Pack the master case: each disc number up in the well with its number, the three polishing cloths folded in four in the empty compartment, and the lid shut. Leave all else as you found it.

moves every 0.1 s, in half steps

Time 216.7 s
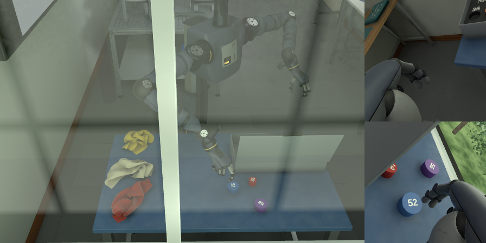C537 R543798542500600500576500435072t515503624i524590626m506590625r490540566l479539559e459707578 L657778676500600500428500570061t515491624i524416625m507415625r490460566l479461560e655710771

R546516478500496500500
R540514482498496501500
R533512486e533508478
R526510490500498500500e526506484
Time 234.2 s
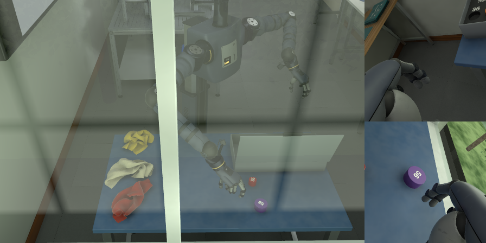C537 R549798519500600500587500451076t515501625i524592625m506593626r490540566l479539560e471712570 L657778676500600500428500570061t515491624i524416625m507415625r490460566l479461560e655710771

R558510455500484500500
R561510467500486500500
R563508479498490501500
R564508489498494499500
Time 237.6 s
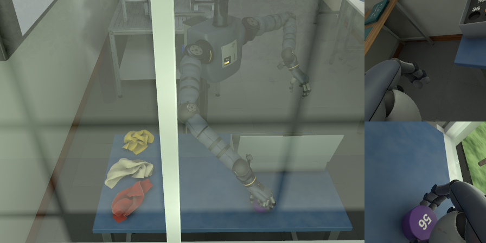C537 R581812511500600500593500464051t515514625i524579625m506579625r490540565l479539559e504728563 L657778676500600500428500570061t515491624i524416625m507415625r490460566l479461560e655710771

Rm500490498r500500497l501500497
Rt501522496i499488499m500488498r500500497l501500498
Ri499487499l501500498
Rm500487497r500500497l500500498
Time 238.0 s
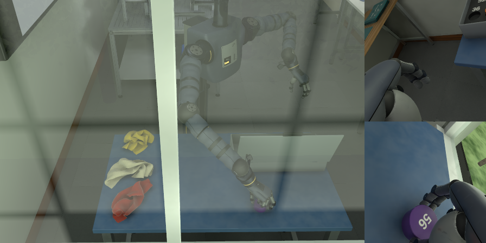C537 R581812511500600500593500464049t515515624i524579625m506579625r490540561l479539555e504728563 L657778676500600500428500570061t515491624i524416625m507415625r490460566l479461560e655710771

Rl500500498
R500498500r500501497l500500498
R500492500
R498484501m500488497l500501498
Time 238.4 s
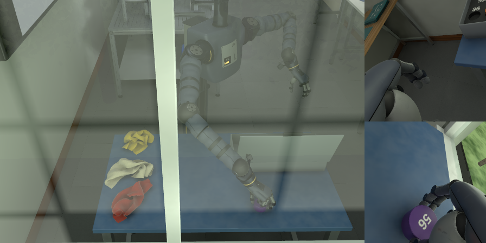C537 R581811511500600500593500464049t515514624i524578626m506578625r491541558l479540553e504728563 L657778676500600500428500570061t515491624i524416625m507415625r490460566l479461560e655710771

R494474500i499489498r499501498
R485468500
R471464500500502500500
R458462500r500502499l500501499
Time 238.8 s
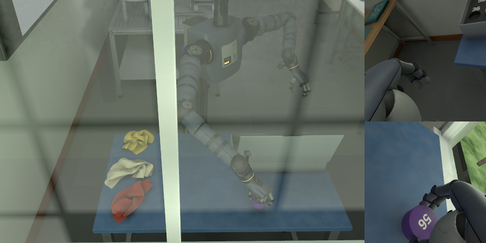C537 R578805511500600500593500464049t515514624i524578625m506578625r490541556l479541552e498723562 L657778676500600500428500570061t515491624i524416625m507415625r490460566l479461560e655710771

R443464498502504499500
R434468501502504499500
R427472507500506500500
R425476514500508500500
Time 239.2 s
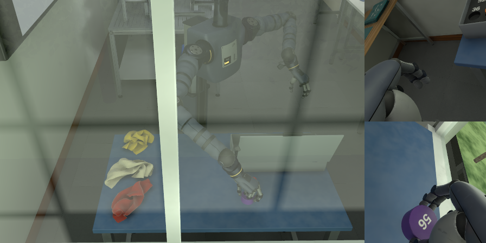C537 R564798511500600500592500460049t515514624i524578625m506578625r490543556l478542551e485718564 L657778676500600500428500570061t515491624i524416625m507415625r490460566l479461560e655710771

R426480526500512500500
R430484538500514500500
R438486550500516500500
R443488561502518499500
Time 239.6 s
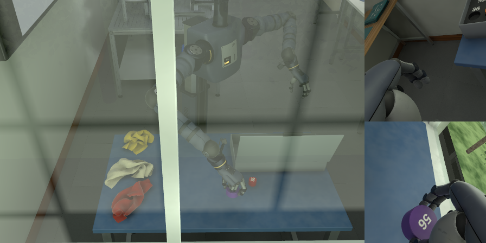C537 R549795518500600499587500451049t515514624i524578625m506578625r490543556l478542551e469712571 L657778676500600500428500570061t515491624i524416625m507415625r490460566l479461560e655710771

R448490570502520499500
R449490574502520501500
R455490574502520501500
R464490576500522500500t502522496
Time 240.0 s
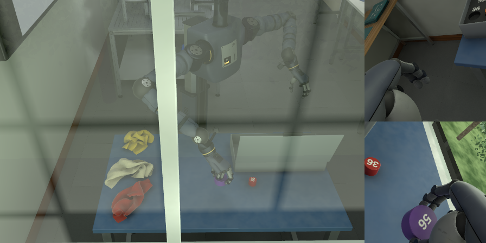C537 R538793534500600500579500439049t515514624i524578625m506578625r490543556l478542551e456705580 L657778676500600500428500570061t515491624i524416625m507415625r490460566l479461560e655710771

R476490580500520500500
R487488583500520500500
R496488585502520499500e478494525 Le498500501
R504486584502518499500e484502517
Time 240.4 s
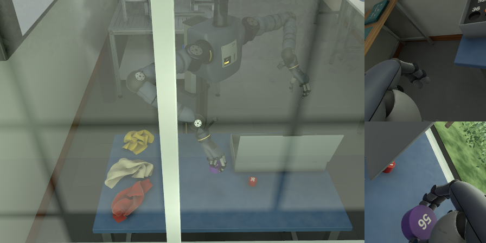C537 R534790552500600500569500428049t516514624i524578625m506578625r490543556l478542551e449702586 L657778676500600500428500570061t515491624i524416625m507415625r490460566l479461560e655710771

R511488584500516500500
R515490583501516502500
R526490574500514500500
R537490562502510499500
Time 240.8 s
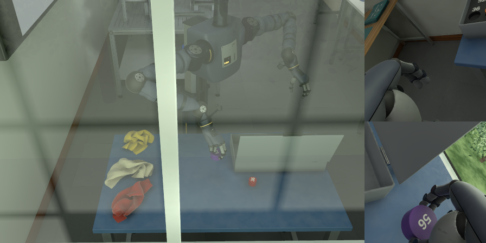C537 R537788567500600500561500421049t516514624i524578625m506578625r490543556l478542551e450703585 L657778676500600500428500570061t515491624i524416625m507415625r490460566l479461560e655710771

R551494551502506501500
R565496543
R577496533
R583498525500498500500
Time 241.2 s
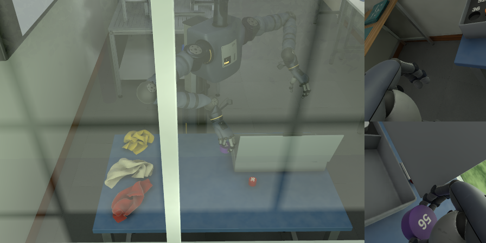C537 R551786579500600500558500418049t516514624i524578625m506578625r490543556l478542551e464710574 L657778676500600500428500570061t515491624i524416625m507415625r490460566l479461560e655710771

R587498524e604532444
R587496524500498500500e609528453
R587496524500496500500e608524463
R585498525
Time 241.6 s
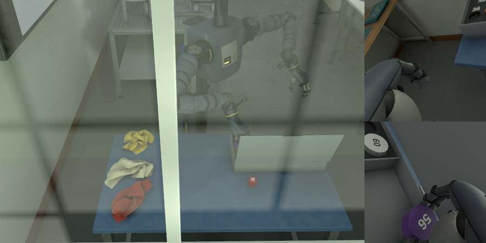C537 R569786584500600500559500419049t516514624i524578625m506578625r490543556l478542551e487716563 L657778676500600500428500570061t515491624i524416625m507415625r490460566l479461560e655710771

R585498520
R586498516500498500500
R587496511
R587496505e587508499
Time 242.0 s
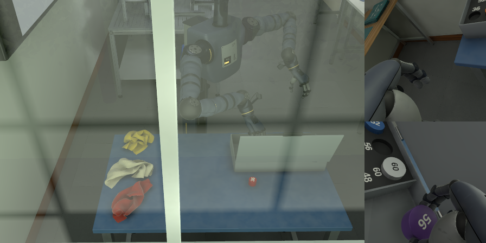C537 R588786588500600500560501420049t516514624i524578625m506578625r490543556l478542551e508721561 L657778676500600500428500570061t515491624i524416625m507415625r490460566l479461560e655710771

R587498499e584500502
R588498494
R588498492
R588498492
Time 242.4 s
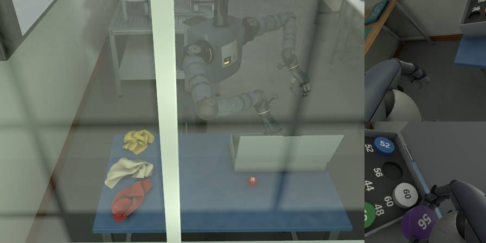C537 R607786587499600501560501420049t516514624i524578625m506578625r490543556l478542551e526722562 L657778676500600500428500570061t515491624i524416625m507415625r490460566l479461560e655710771

R583500490
R578502487e560502518
R573504484e553500517
R566506484e549500519
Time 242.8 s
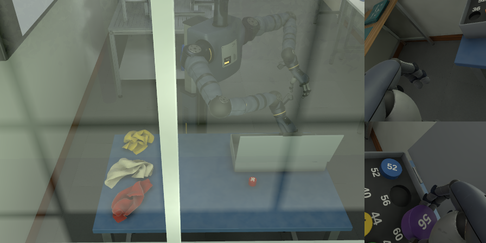C537 R625786584499600501560501420049t516514624i524578625m506578625r490543556l478542551e539722566 L657778676500600500428500570061t515491624i524416625m507415625r490460566l479461560e655710771

R557508483e541502517
R551510481e536504516
R543510483
R535508485
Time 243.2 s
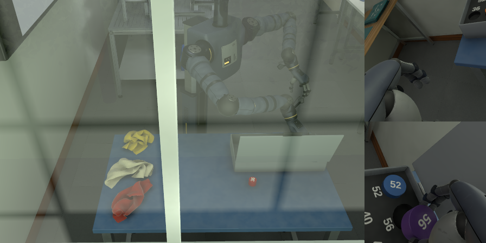C537 R635788581499600501560501420049t516514624i524578625m506578625r490543556l478542551e547723570 L657778676500600500428500570061t515491624i524416625m507415625r490460566l479461560e655710771

R526506488
R517504493
R507502496
R502500499
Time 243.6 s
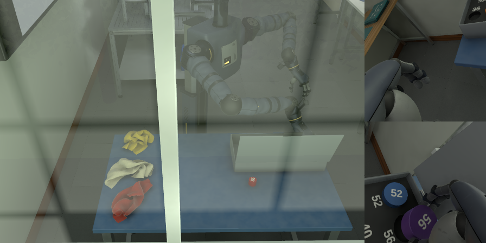C537 R640790579500600500560501420049t516514624i524578625m506578625r490543556l478542551e550724572 L657778676500600500428500570061t515491624i524416625m507415625r490460566l479461560e655710771

hold
hold
R500502500499498498500
R500506500500496500500
R500510500500496500500
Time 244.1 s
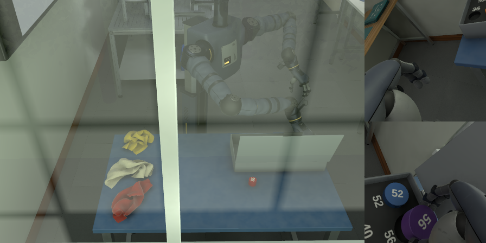C537 R640791579500600500562500421049t516514624i524578625m506578625r490543556l478542551e550724572 L657778676500600500428500570061t515491624i524416625m507415625r490460566l479461560e655710771

R500514500500494500500
R499518498500492500500
R499520498500492500500
R499520498500494500500
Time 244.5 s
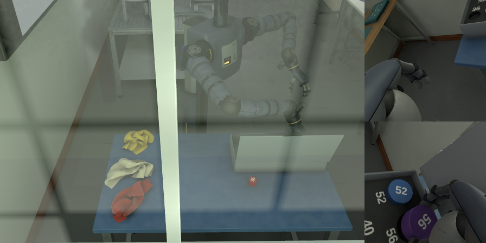C537 R640794579500600500565500424049t516514624i524578625m506578625r490543556l478542551e549726572 L657778676500600500428500570061t515491624i524416625m507415625r490460566l479461560e655710771

R500518500500494500500
R500512500
R500508500499496498500
hold
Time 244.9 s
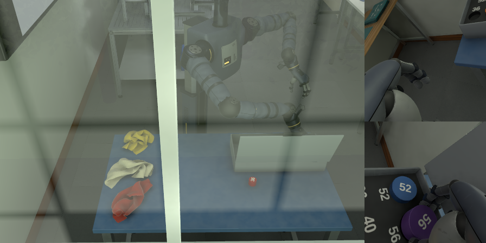C537 R641797579500600500568500427049t516514624i524578625m506578625r490543556l478542551e549728572 L657778676500600500428500570061t515491624i524416625m507415625r490460566l479461560e655710771

R498500501500500500500
hold
hold
R500502500
R499504498
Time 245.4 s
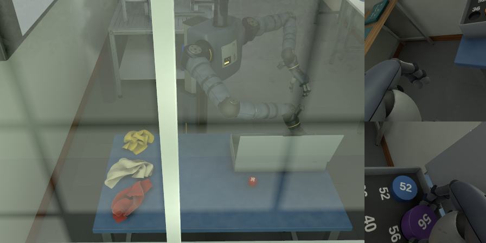C537 R640798579500600500568500427049t516514624i524578625m506578625r490543556l478542551e548728572 L657778676500600500428500570061t515491624i524416625m507415625r490460566l479461560e655710771

R499506498e504496501
R500506500
R500506500
R500506500
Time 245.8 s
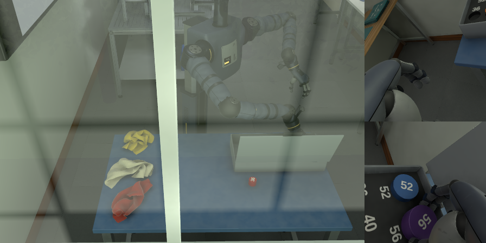C537 R640799578500600500568500427049t516514624i524578625m506578625r490543556l478542551e549728572 L657778676500600500428500570061t515491624i524416625m507415625r490460566l479461560e655710771

R500506500
R499506502
R498506501
R500506500
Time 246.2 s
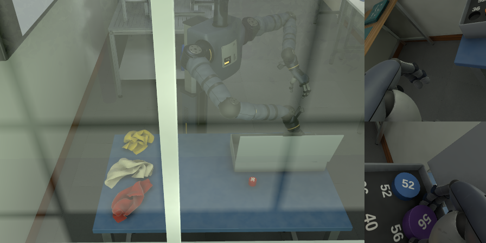C537 R640801578500600500568500427049t516514624i524578625m506578625r490543556l478542551e549729573 L657778676500600500428500570061t515491624i524416625m507415625r490460566l479461560e655710771

R500506500
R501506502
hold
R500500500
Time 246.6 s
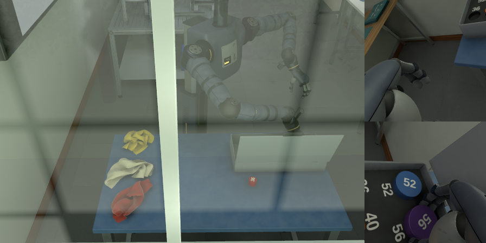C537 R640802578500600500568500427049t516514624i524578625m506578625r490543556l478542551e549729573 L657778676500600500428500570061t515491624i524416625m507415625r490460566l479461560e655710771

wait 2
Rt500511499i499494500m500494499
Rt500501500i500499500m500499500
Rt500499500i500501500m500501500
Rt500498500i500503500m500503500
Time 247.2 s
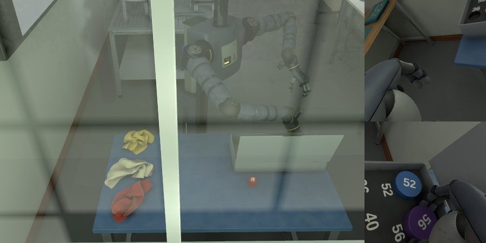C537 R640802578500600500568500427052t516512625i525579626m506579625r490543556l478542551e549729573 L657778676500600500428500570061t515491624i524416625m507415625r490460566l479461560e655710771

Rt500497500i500504500m500504500
hold
hold
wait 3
R500494500
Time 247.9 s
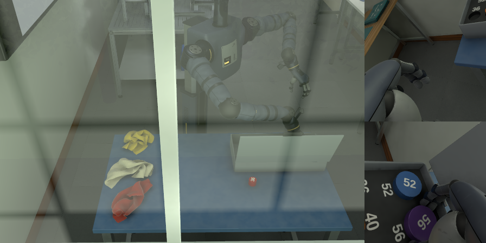C537 R640802578500600500568500427058t516509625i525583626m506583625r490543556l478542551e549729573 L657778676500600500428500570061t515491624i524416625m507415625r490460566l479461560e655710771

R500486500
R500478500r500498504l500499503
R498472501t499500500r500499504
R490466503t499501500i499500500r500498507l501498506
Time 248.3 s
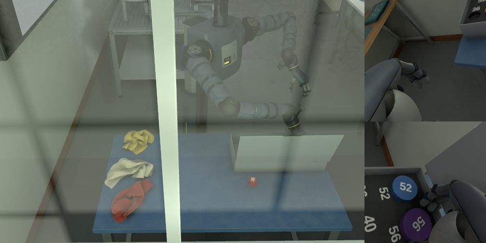C537 R640797579500600500568500427058t516509625i524583626m506583625r490542559l478540554e549728572 L657778676500600500428500570061t515491624i524416625m507415625r490460566l479461560e655710771

R481464508500504500500l500499503
R469466514500506500500r500500503l500500503e481480485
R456470520500508500500r500500502l500500502e476482484
R440478522501510502500r500500502e465488481
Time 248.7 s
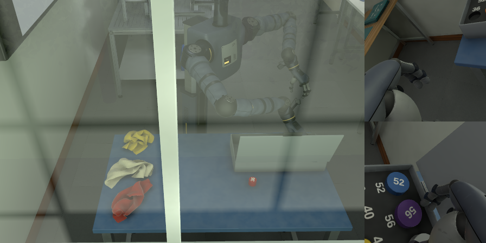C537 R632790582501600500564500423058t515510625i524583626m506583625r490541564l478540558e544724569 L657778676500600500428500570061t515491624i524416625m507415625r490460566l479461560e655710771

R428486524501510502500l501500502e459494481
R419492522500508500500r500500502
R414494520500506500500
R410498514501506502500l500499501
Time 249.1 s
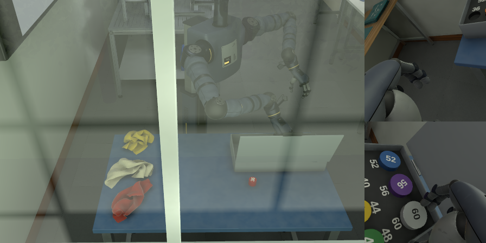C537 R615788586501600500560499420058t515510625i524583626m506583625r490541566l479540559e533723565 L657778676500600500428500570061t515491624i524416625m507415625r490460566l479461560e655710771

R407500511
R409502511501504502500e431494485
R409500509e432490489
R411500504501502502500e427492493
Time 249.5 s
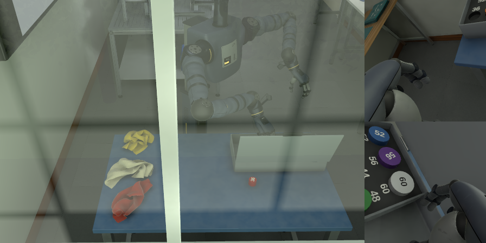C537 R595788588500600500558500418058t515510625i524583626m506583625r490541566l478539560e518723562 L657778676500600500428500570061t515491624i524416625m507415625r490460566l479461560e655710771

R410502498501502502500e417492496
R410504492500502500500e411490502
R411504487500502500500e404486506
R411504481e400480514
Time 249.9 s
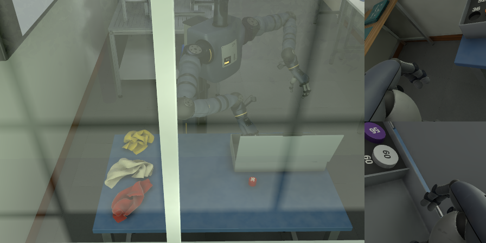C537 R576789586500600500557500418058t515510625i524583626m506583625r490541566l478539560e499720562 L657778676500600500428500570061t515491624i524416625m507415625r490460566l479461560e655710771

R412502478e398474520
R413504476
R413504476
R411504477
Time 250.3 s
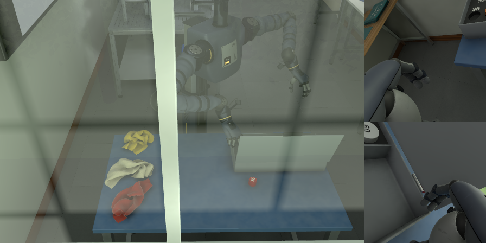C537 R559789581500600500557500417058t515510625i524583626m506583625r490541566l478539560e476715567 L657778676500600500428500570061t515491624i524416625m507415625r490460566l479461560e655710771

R413502476
R420504470500498500500
R430506461500494500500
R443508448500488500500
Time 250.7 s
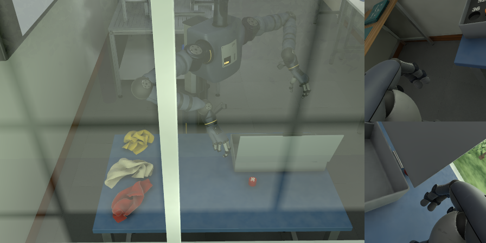C537 R540791573500600500559500419058t515510625i524583626m506583625r490541566l478539560e456706580 L657778676500600500428500570061t515491624i524416625m507415625r490460566l479461560e655710771

R457508440500484500500
R470512430500480500500
R482514420500476500500
R489514414500472500500
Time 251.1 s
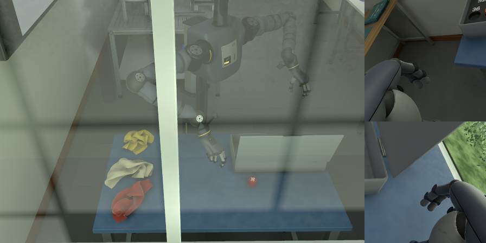C537 R535793557500600500572500430058t515510625i524583626m506583625r490541566l478539560e450702586 L657778676500600500428500570061t515491624i524416625m507415625r490460566l479461560e655710771

R495512414500470500500
R502512424500470500500
R508510437499470498500
R515510452499468496500
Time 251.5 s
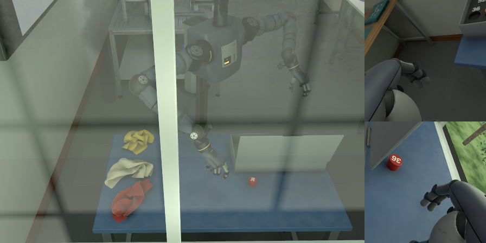C537 R536796542501600500585500448058t515510625i524583626m506583625r490541566l478539560e453704582 L657778676500600500428500570061t515491624i524416625m507415625r490460566l479461560e655710771

R521510465499466496500
R527510479498466494500
R533510490498466494500
R536510495498466494500
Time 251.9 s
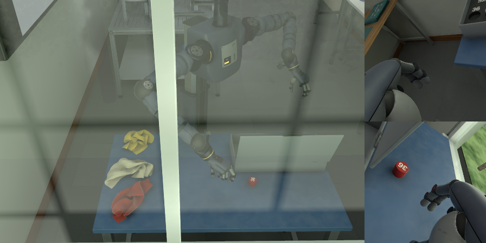C537 R542798537504600500596496471058t515510625i524583626m506583625r490541566l478539560e459708578 L657778676500600500428500570061t515491624i524416625m507415625r490460566l479461560e655710771

R538510495498466494500
R536510495498466494500
R536510495498466494500e537518476
R538508495498466494500
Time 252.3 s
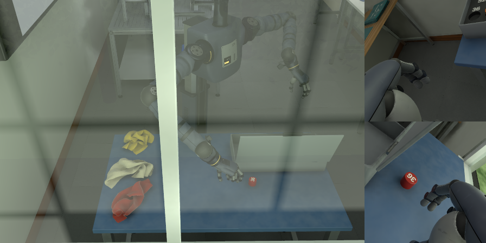C537 R549800537508600501599492492058t515510625i524583626m506583625r490541566l478539560e466712573 L657778676500600500428500570061t515491624i524416625m507415625r490460566l479461560e655710771

R538506495498466494500
R538510501499466496500
R541508504499468496500
R545508511499470498500
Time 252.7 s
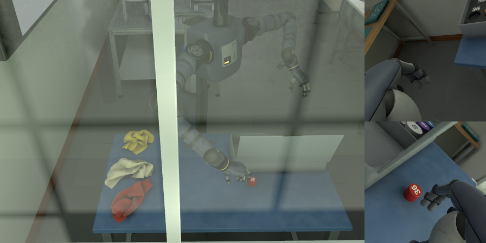C537 R559802537511599503597488520058t515510625i524583626m506583625r490541566l478539560e475718569 L657778676500600500428500570061t515491624i524416625m507415625r490460566l479461560e655710771

R546508515499470498500
R548508519499470498500
R548508521500472500500
R544506520500476500500
